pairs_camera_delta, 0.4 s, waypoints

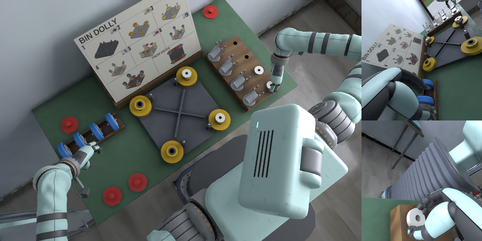R 372 -146 1117, 0 26 96, -18 95 -26, 31, tips 13 17 104, 20 61 105, 6 61 105. L -287 123 898, 0 26 97, -35 90 -24, 36, tips 13 -15 104, 20 -64 105, 6 -63 105. Base. Camera 1089, 0 -26 -96

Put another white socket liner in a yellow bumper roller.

R: position x=+0 y=-4 z=-14 rotation rx=+0.1 ry=-0.4 rz=+0.1 grip=-17 thumb thumb_x=+2 thumb_y=+23 thumb_z=-6 index index_x=-1 index_y=-12 index_z=-3 middle middle_x=+0 middle_y=-12 middle_z=-4 | L: position x=+0 y=+0 z=+0 grip=+1 thumb thumb_x=+0 thumb_y=+0 thumb_z=+0 index index_x=+0 index_y=+0 index_z=+0 middle middle_x=+0 middle_y=+0 middle_z=+0 | base forward=+0 left=+0 turn_left=+0.0
